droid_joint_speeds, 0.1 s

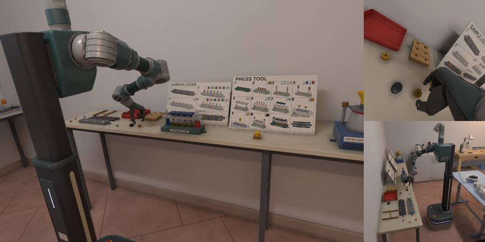R joints 71 7 -108 87 -145 83 -65, 526 80 43, 0 -1 -100, 94 -35 0, 27, tips 15 18 124, 15 76 125, 6 43 74, -10 40 66, -21 39 60. Torso joints 773. Base. Camera -548 -750 457, 85 42 -31, 42 -91 -8

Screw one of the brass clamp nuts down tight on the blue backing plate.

[-0.02, 0.02, -0.04, -0.01, -0.04, -0.09, -0.04, 0.73, 0.001, 0.018, 0.003, 0.000, -0.016, -0.001, 0.000, 0.000, 0.000, 0.000, 0.000, 0.000, 0.000, 0.000, 0.000, 0.000, 0.000, 0.000, 0.00]
